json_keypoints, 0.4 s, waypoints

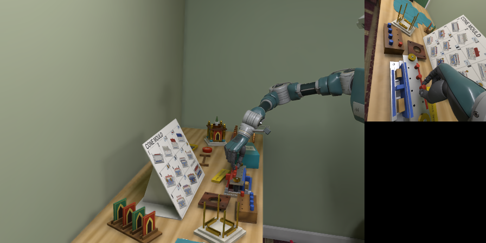R 586 -60 88, -1 0 -100, 81 59 -1, 3, tips 15 34 124, 16 58 126, 6 45 65, -10 42 58, -22 41 52. Base. Camera 877 1297 617, -4 -97 -24, -100 3 3
{"arm": {"points": [586.3, -60.0, 208.4, 576.4, -66.8, 88.5, 594.7, -53.5, 88.4], "thumb": [14.9, 34.0, 124.2], "index": [15.7, 58.4, 125.6], "middle": [6.3, 44.9, 64.8], "ring": [-9.9, 42.0, 57.8], "little": [-21.8, 40.8, 52.1]}, "base": [0.0, 0.0, 0.000]}

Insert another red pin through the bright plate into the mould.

{"arm": {"points": [586.2, -60.6, 202.8, 575.8, -67.9, 82.8, 595.5, -53.6, 82.7], "thumb": [14.9, 32.9, 124.2], "index": [15.8, 59.4, 125.6], "middle": [6.2, 44.9, 64.6], "ring": [-10.0, 42.2, 57.8], "little": [-21.5, 40.8, 52.0]}, "base": [0.1, 0.1, 0.000]}
